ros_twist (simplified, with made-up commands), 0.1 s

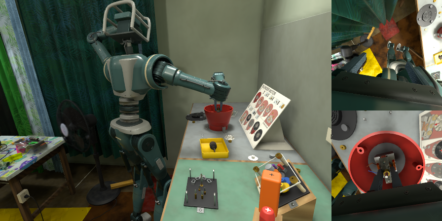R 444 -320 135, 0 0 -100, 56 -83 0, 22. L 247 252 523, 0 0 -100, 0 -100 0, 110. Base. Camera -627 -983 541, 64 70 -30, 72 -69 -8

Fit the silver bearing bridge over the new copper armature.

right_twist: {linear: {x: 0.000, y: 0.000, z: 0.000}, angular: {x: 0.00, y: 0.00, z: 0.00}}
right_gripper: {position: 0.018}
left_twist: {linear: {x: 0.000, y: 0.000, z: 0.000}, angular: {x: 0.00, y: 0.00, z: 0.00}}
left_gripper: {position: 0.110}
cmd_vel: {linear: {x: 0.000, y: 0.000}, angular: {z: 0.00}}
